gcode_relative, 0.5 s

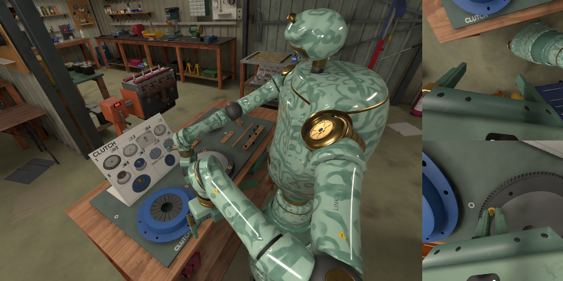R 517 9 60, 0 -1 -100, 7 -100 1, 13. L 344 351 207, 0 1 -100, -79 -62 0, 110. Base. Camera 266 664 750, 16 -79 -59, -99 -15 -7

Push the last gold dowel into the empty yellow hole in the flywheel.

T1 G91 G1 X0.1 Y1.4 Z13.2 A0.4 B-0.2 C0.0 S12.6
